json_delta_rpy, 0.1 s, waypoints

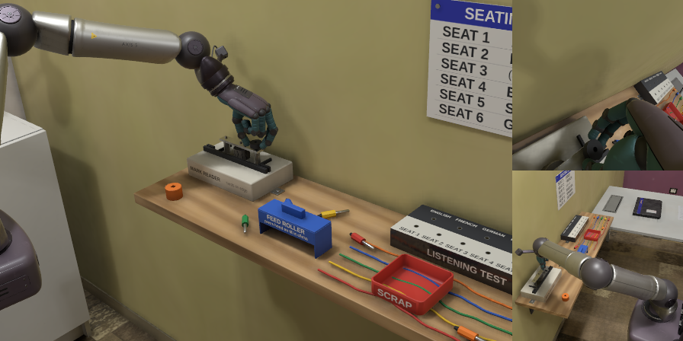R 667 -20 98, 0 0 -100, 60 -80 0, 23, tips 15 27 124, 24 65 125, 6 65 125, -10 41 66, -21 39 60. Base. Camera -115 -1101 701, 52 72 -45, 79 -61 -8

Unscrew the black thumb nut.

{"arm": {"position": {"x": 0.2, "y": 0.3, "z": -0.5}, "rotation": {"roll": 0.0, "pitch": 0.1, "yaw": 0.1}, "grip": 0.07, "thumb": {"thumb_x": -0.5, "thumb_y": 3.4, "thumb_z": -0.8}, "index": {"index_x": -0.9, "index_y": -2.5, "index_z": -0.3}, "middle": {"middle_x": 0.0, "middle_y": -2.9, "middle_z": 0.0}, "ring": {"ring_x": 0.0, "ring_y": 0.1, "ring_z": 0.0}, "little": {"little_x": -0.1, "little_y": 0.4, "little_z": -0.4}}, "base": {"forward": 0.4, "left": 0.3, "turn_left": 0.0}}
